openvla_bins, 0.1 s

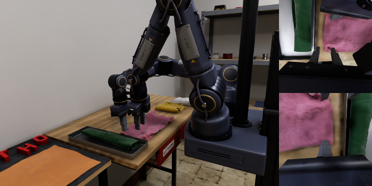R -71 166 984, 13 97 18, -51 22 -83, 0. L 3 134 893, 5 89 46, 49 -42 76, 33. Base. Camera 1219, -3 -97 -24

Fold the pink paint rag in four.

129 128 129 128 127 131 88 128 128 128 128 128 128 78 128 128 128
